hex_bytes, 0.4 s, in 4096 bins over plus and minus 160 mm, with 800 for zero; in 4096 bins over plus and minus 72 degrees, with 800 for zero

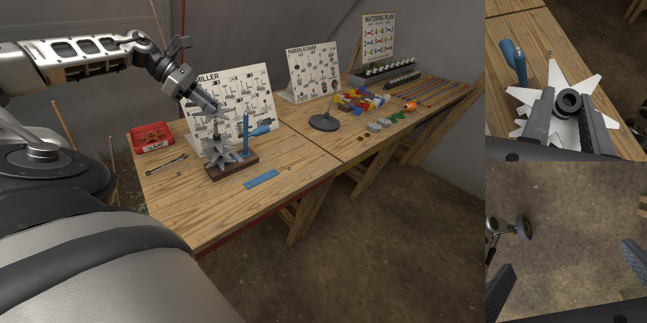R 489 210 -368, 0 100 0, 74 0 -68, 110. L -84 235 479, 76 64 -8, -10 -1 -99, 25. Base. Head 42 43. Camera 1301, 0 68 73, 100 0 0

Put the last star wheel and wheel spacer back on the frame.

80080080080080080000076F7B486C800800800FFF800800800800800
